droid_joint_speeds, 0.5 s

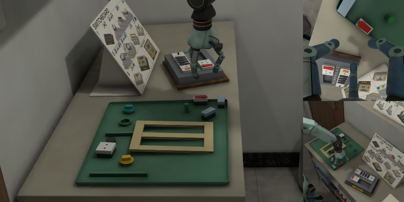R joints 26 13 118 1 37 -31, 368 -194 111, 5 -8 -100, 100 9 4, 65, tips 0 -41 147, 35 20 146, -35 20 146. Torso joints 267. Base. Camera 293 1327 770, 15 -88 -45, -99 -12 -9

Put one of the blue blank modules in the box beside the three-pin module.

[-0.52, -0.03, 0.27, -0.17, -0.24, 0.35, 0.54, 0.000, 0.000, 0.000, 0.000, 0.000, 0.000, 0.000, 0.000, 0.000, 0.000, 0.000, 0.000, 0.000]
